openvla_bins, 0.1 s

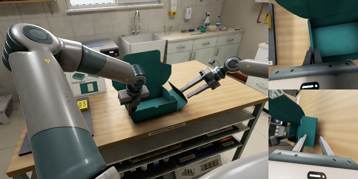R 283 19 858, -73 53 43, 67 49 55, 58. L -15 116 792, -8 64 76, 94 -21 27, 9. Base. Camera 539, -5 -86 -51

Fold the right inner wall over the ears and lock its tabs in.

118 127 124 129 128 127 115 128 128 128 128 128 128 13 128 128 128
